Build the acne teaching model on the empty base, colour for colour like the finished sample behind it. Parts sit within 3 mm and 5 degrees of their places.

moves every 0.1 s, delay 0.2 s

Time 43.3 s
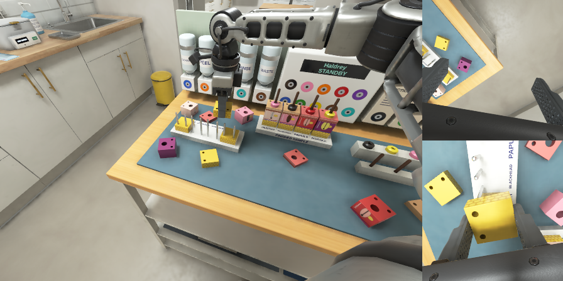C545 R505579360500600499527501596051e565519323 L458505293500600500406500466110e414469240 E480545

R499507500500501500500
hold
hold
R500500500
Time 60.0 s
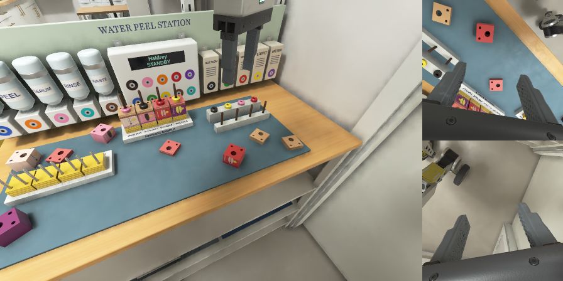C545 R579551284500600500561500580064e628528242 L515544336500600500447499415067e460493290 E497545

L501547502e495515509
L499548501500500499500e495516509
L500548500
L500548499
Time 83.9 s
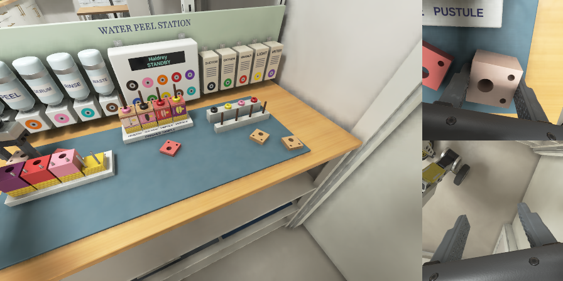C545 R579551284500600500561500580064e628529242 L358606334500600500402500481052e380532268 E497545

L523453498500480500500
L533448497500471500500e494477484
L539451496500466500500e497477489
L542464495499463500500
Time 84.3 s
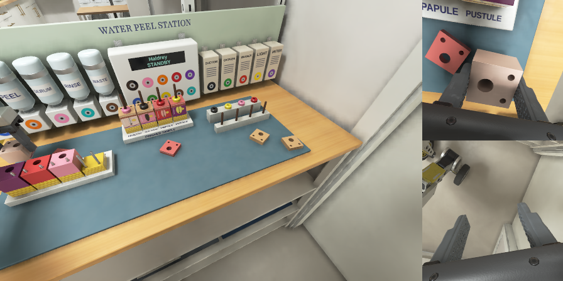C545 R579551284500600500561500580064e628528242 L365590334500600501408500460052e377523262 E497545

L543478495499462499500
L543490495500462499500
L543497495500462499500
L542500495500462499500
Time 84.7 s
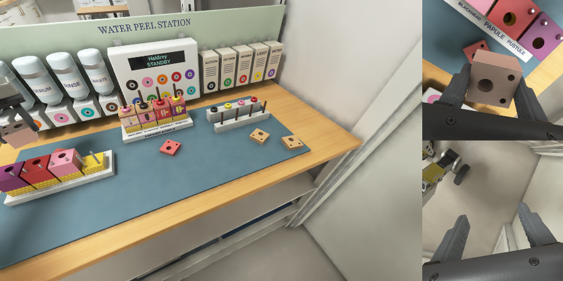C545 R579551284500600500561500580064e628528242 L381576332499600500436500423052e376518260 E497545

L542500496500462500500e504492505
L543500496500462500500
L542500496500463499500
L536503496500467499500
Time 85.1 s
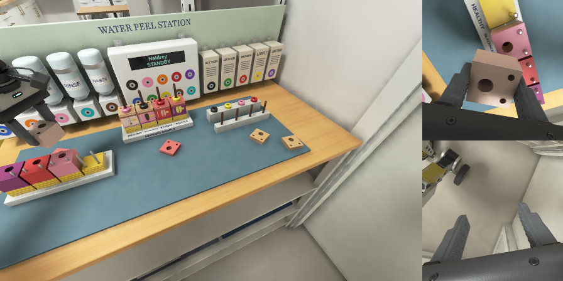C545 R579551284500600500561500580064e628528242 L401576330499600500493500400052e378516262 E497545

L528506497500474500500
L517510498500484500500
L507512499500493500500
L501508500
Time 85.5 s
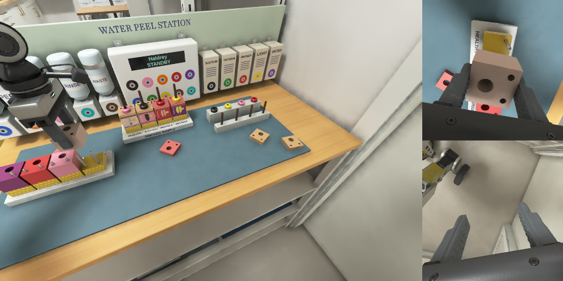C545 R579551284500600500561500580064e628528242 L415577328499600500535501406052e380515265 E497545

L500502500500499499500
hold
L500500500500500500500
hold
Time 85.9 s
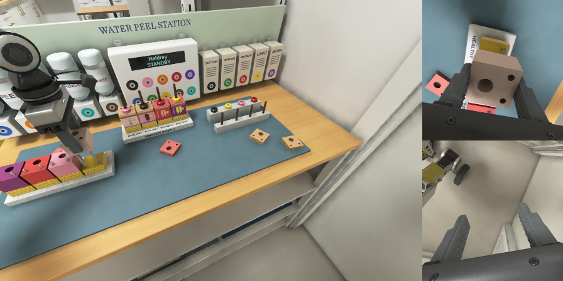C545 R579551284500600500561500580064e628528242 L416580328500600500539500408052e380516265 E497545

L500503500
L501505500
L501507500500499500500e502497502
L500507500e502497502
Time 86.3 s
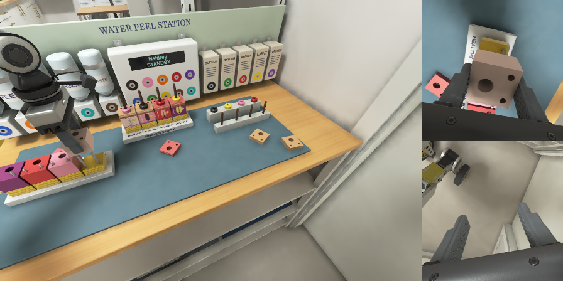C545 R579551284500600500561500580064e628528242 L416581328500600500538500408052e380516266 E497545

L500509500e501501502
L500514500e500507503
L500521500e500508503
L500524500500500500500
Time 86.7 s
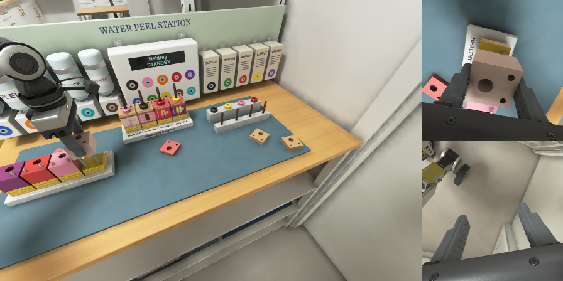C545 R579551284500600500561500580064e628528242 L416585328500600500539500408052e381516266 E497545

L500521500
L500515500
L500508500
hold
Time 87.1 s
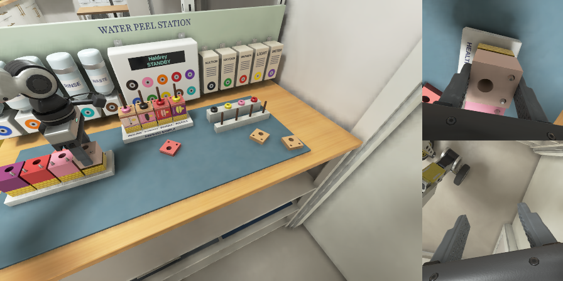C545 R579551284500600500561500580064e628528242 L416594328500600500539500408052e381519268 E497545

hold
L500500500500500500512
L500498500
L500490500
L500479500
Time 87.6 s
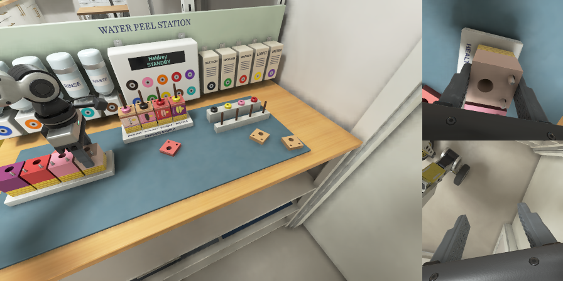C545 R579551284500600500561500580064e628528242 L416595328500600500539500408064e381520268 E497545

L502467501500501500500
L507462503500503500500
L521473509500509500500e511486512
L535489515499516500504e520488525
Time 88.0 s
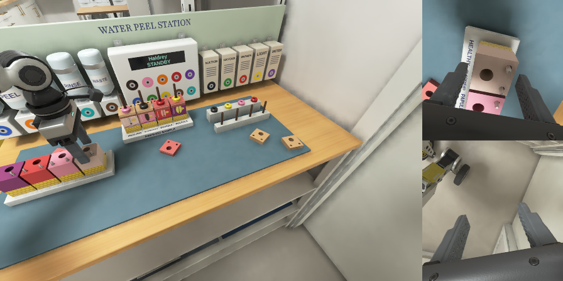C545 R579551284500600500561500580064e628528242 L416584328500600501538501408064e381516267 E497545

L548505521499522500500e529495536
L556515524500526500500e536503542
L559526525500527500500e541509542
L557534524500526500500e544516540
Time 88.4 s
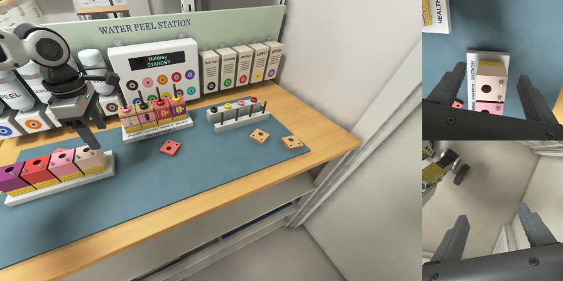C545 R579551284500600500561500580064e628528242 L433581335500600500513500401068e392514281 E497545

L554539523500525500500e545522535
L550537522501523499500e545524530
L539529517501517499500e536519520
L525519511501511499500
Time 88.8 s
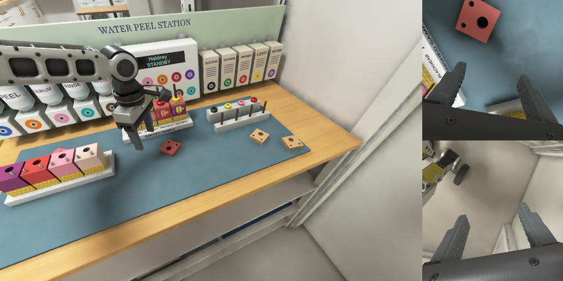C545 R579551284500600500561500580064e628528242 L456595345499600499476499403068e412522296 E497545

L511510505501506500500
hold
hold
hold
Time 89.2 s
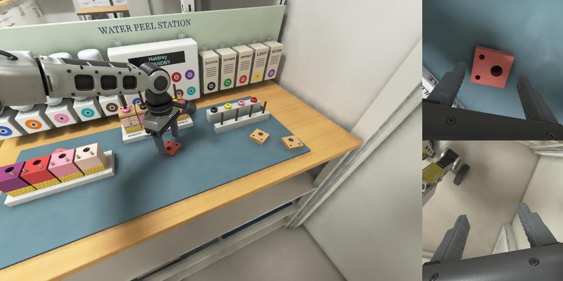C545 R579551284500600500561500580064e628529242 L466603349500600500461500408068e419526299 E497545

hold
hold
L499500501
hold
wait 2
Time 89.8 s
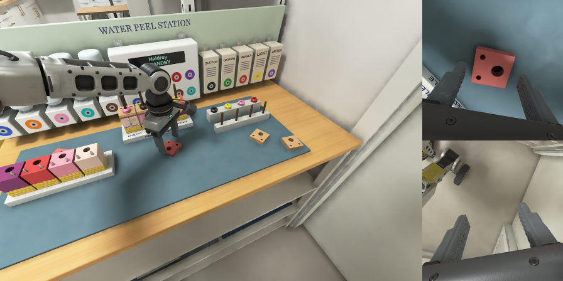C545 R579551284500600500561500580064e628529242 L465603349500600500462500408068e418526299 E497545

L500507501
L499515501500499500500
L499516501
L500512501
L500507500
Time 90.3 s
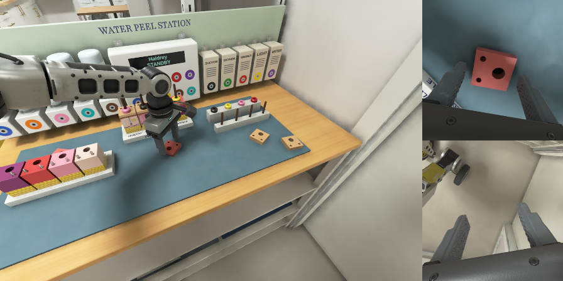C545 R579551284500600500561500580064e628529242 L465607349500600500462500407068e419528299 E497545

L500503500500500500476
hold
hold
hold
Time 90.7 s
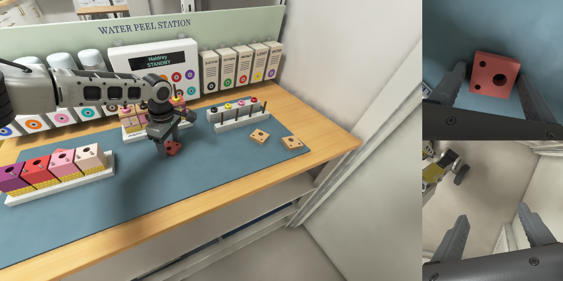C545 R579551284500600500561500580064e628529242 L465609349500600500462500407051e419530300 E497545

L500498500
L499489499500501500500
L496478498500504500490
L487463495500512500500
L477453490500521500500e473472485
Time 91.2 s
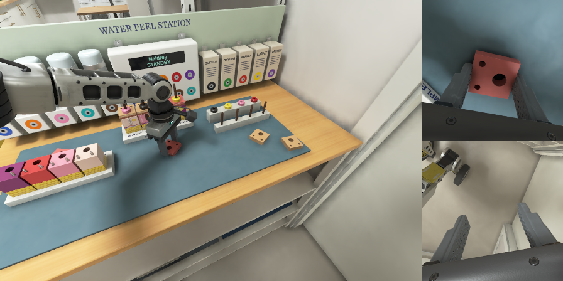C545 R579551284500600500561500580064e628529242 L465606349500600500461500408051e418527299 E497545

L467448486500529499500e466470479
L461451483499535500500
L458464482499538500500
L457479481499538500500
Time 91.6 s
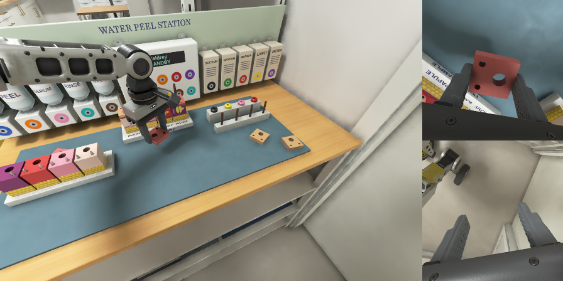C545 R579551284500600500561500580064e628528242 L456589346500600501438501422051e408518293 E497545

L457492481500538501500
L458498482500538501500
L458500482499538500500e473505472
L458500482499538500500e475503470
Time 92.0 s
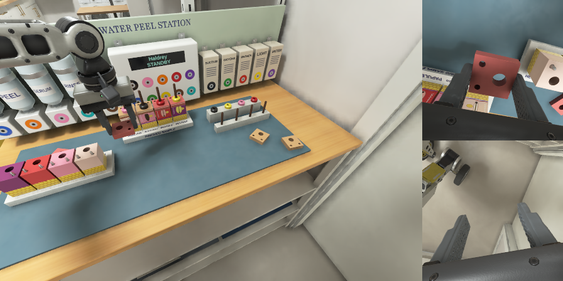C545 R579551284500600500561500580064e628528242 L438578338500600501406500466051e393516282 E497545

L458500482500538500500
L458500482500539500500
L458500482500539500500
L458500482500538501500
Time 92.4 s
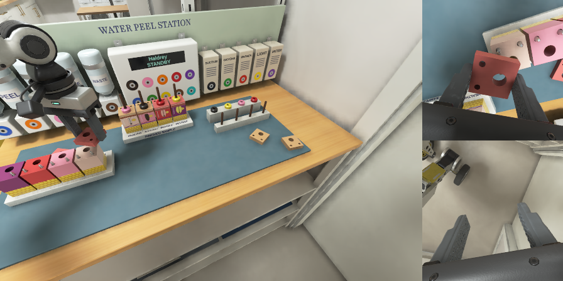C545 R579551284500600500561500580064e628528242 L418578329500600500404500527051e380519266 E497545

L458500482500538501500
L460501482500537500500
L465503485500533500500
L471506488500527501500
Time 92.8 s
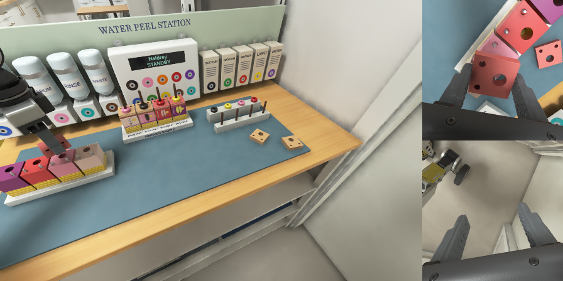C545 R579551284500600500561500580064e628528242 L400578322500600500433500574051e373523253 E497545

L483510493500517501500
L492511497500507500500
L498508499500502500500
hold
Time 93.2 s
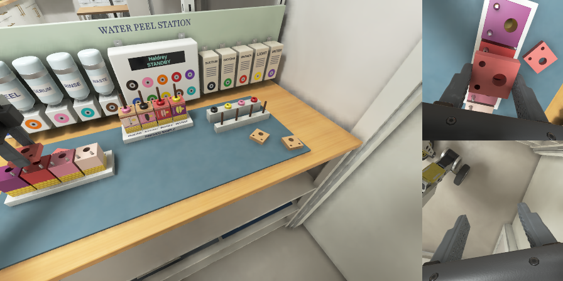C545 R579551284500600500561500580064e628528242 L390582317500600500461500592051e371526247 E497545

hold
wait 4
L501499500
hold
hold
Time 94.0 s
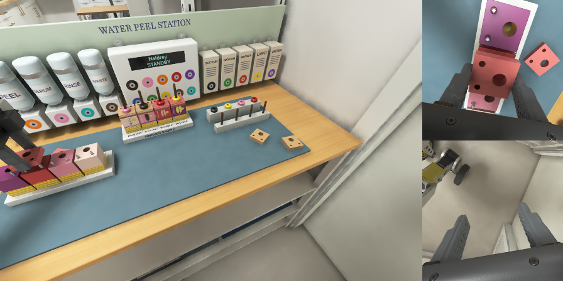C545 R579551284500600500561500580064e628528242 L390583317500600500461500592051e371526247 E497545

hold
L500503501e501496502
L501506501
L501506501
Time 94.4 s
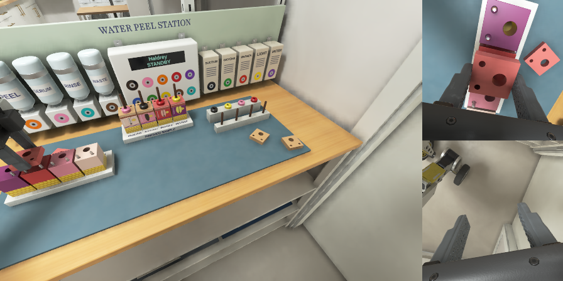C545 R579551284500600500561500580064e628528242 L390583317500600500461500592051e371526247 E497545

L500507500
L499508500
L500509499
L500506500
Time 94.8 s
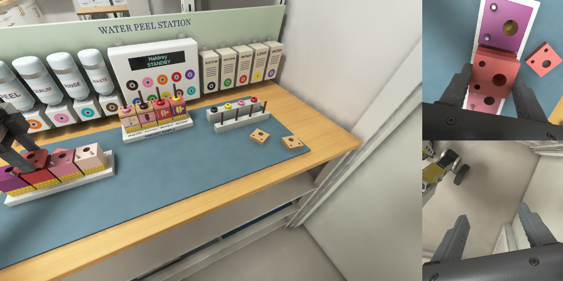C545 R579551284500600500561500580064e628528242 L390586317500600500461500592051e371526248 E497545

L500502500
hold
hold
L500500500500500500513
L500498501
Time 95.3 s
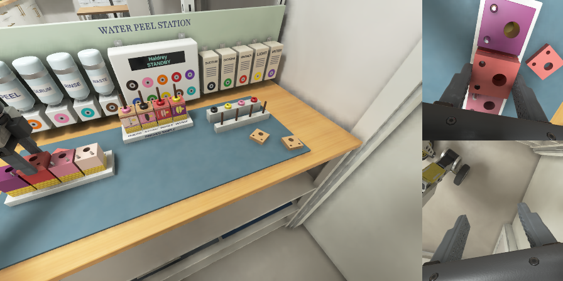C545 R579551284500600500561500580064e628528242 L390588317500600500461500592051e371526248 E497545

L500489501
L499480502500502500500
L495481511500508500500
L489488524500515500500
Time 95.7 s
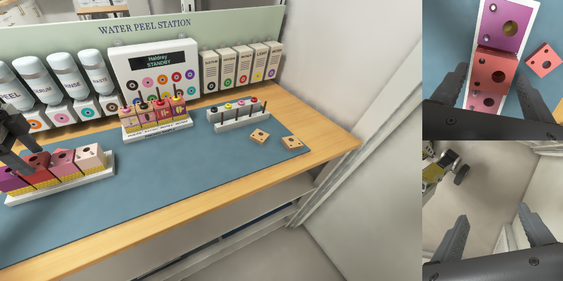C545 R579551284500600500561500580064e628528242 L390583318500600500462500593064e371525248 E497545

L480497540499525500500
L476504549500531500504
L479517543500528500500
L485530530500520500500e516508529
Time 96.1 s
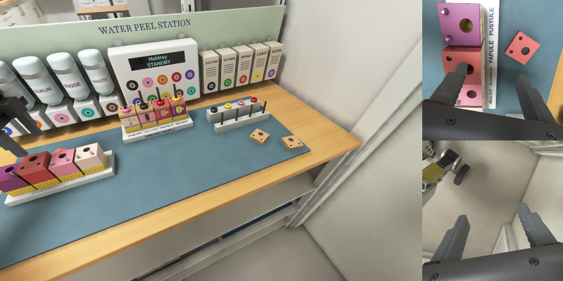C545 R579551284500600500561500580064e628528242 L383581333500600500494500600068e376523261 E497545

L492540516501510501500e510510519
L497543505
L499535500
L499522500
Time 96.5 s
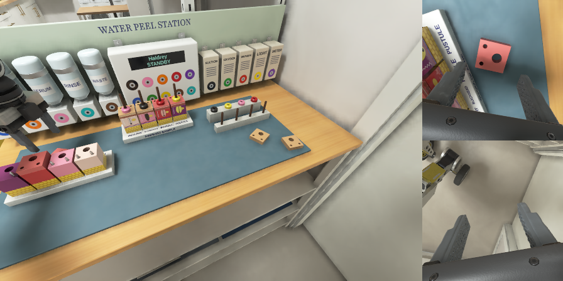C545 R579551284500600500561500580064e628528242 L379596341500600499512501599068e381527270 E497545

L500510500
hold
hold
L500500500
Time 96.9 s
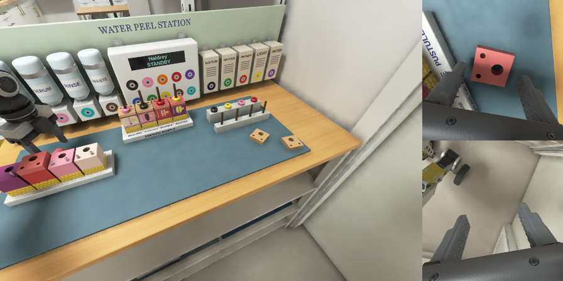C545 R579551284500600500561500580064e628528242 L379602341500600500512500599068e381530271 E497545

L500502500
L500508500500501500500
L500515499
L500517499
L500514500
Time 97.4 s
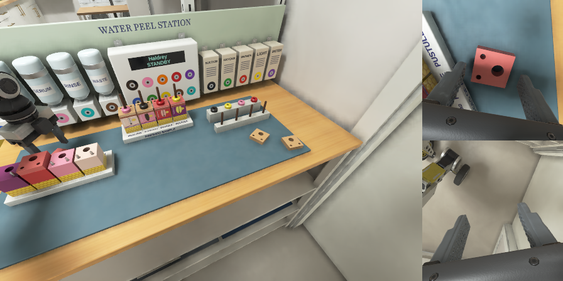C545 R579551284500600500561500580064e628528242 L379604341500600500513500599068e382531271 E497545

L500508500
L500503500500500499475
hold
L500500500500500500500
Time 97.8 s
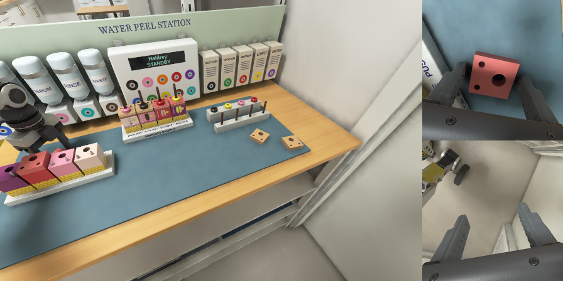C545 R579551284500600500561500580064e628528242 L379609340500600500513500599063e382533271 E497545

hold
L500498500
L500489500
L500476500
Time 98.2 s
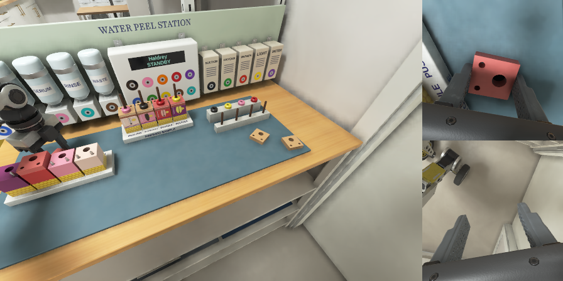C545 R579551284500600500561500580064e628528242 L379609340500600500513500599051e382533272 E497545

L500462499
L500451497500498500500e495480491
L499448486500492500500e490479481
L498452471499485500500e485482469
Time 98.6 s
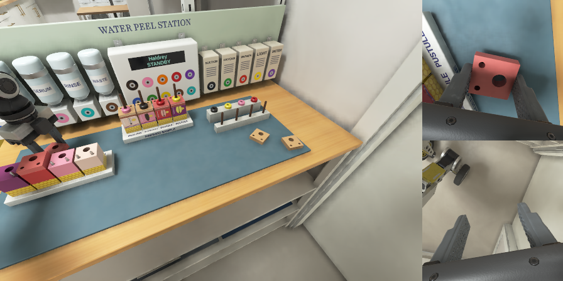C545 R579551284500600500561500580064e628528242 L379597340500600500513500599051e380527269 E497545

L497468454499477500500
L497484443499471500500
L497497447500473499500
L498503460500479499500
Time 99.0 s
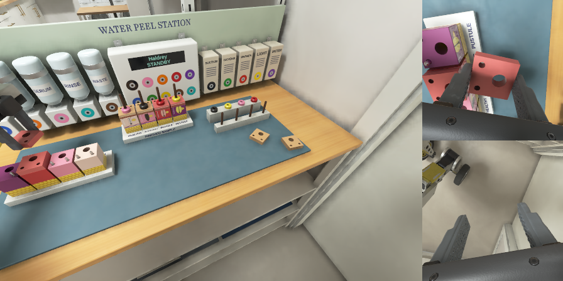C545 R579551284500600500561500580064e628528242 L378580326499600500487500599051e372524251 E497545

L499509478499488500500
L500512492
L500509498
hold
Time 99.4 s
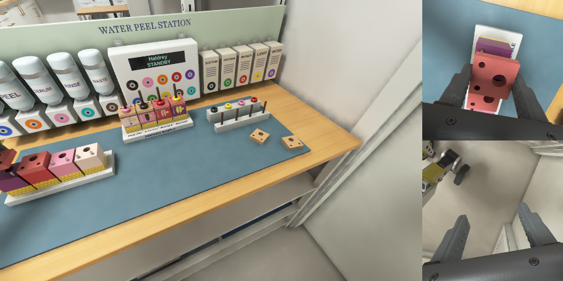C545 R579551284500600500561500580064e628528243 L377581312500600501463499593051e370527240 E497545

hold
hold
L499502501500500499500
L499505501
